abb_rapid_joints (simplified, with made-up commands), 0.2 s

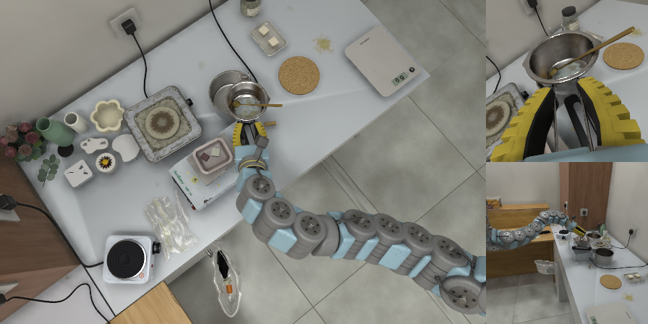R joints -47 13 36 13 -11 -33 -109, 735 -267 227, 14 -87 -47, -99 -16 0, 26. Torso joints 197. Base. Camera 725 29 1128, 2 -22 -98, -99 -10 1
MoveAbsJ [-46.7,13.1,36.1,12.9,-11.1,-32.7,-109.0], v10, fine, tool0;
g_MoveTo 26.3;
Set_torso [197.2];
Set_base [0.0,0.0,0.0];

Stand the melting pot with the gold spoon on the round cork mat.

MoveAbsJ [-46.9,13.2,36.0,12.8,-11.8,-32.5,-109.0], v150, fine, tool0;
g_MoveTo 0.9;
Set_base [-9.1,10.3,-2.1];
